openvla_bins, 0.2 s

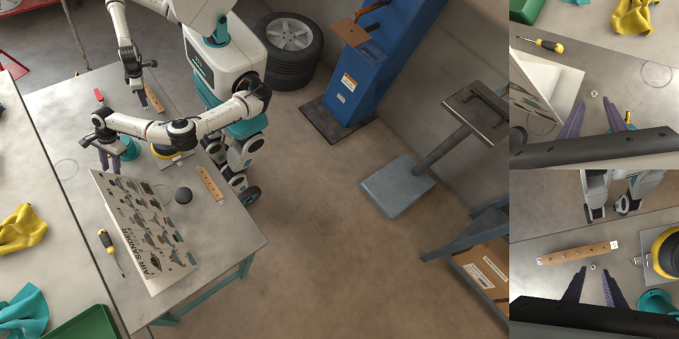R -505 -319 1405, -8 46 88, 24 87 -43, 38. L -561 4 1203, -23 68 69, -88 -45 16, 44. Base. Camera 1203, 8 -46 -88

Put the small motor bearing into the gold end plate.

128 128 128 128 128 128 76 122 138 133 129 114 103 87 128 128 128
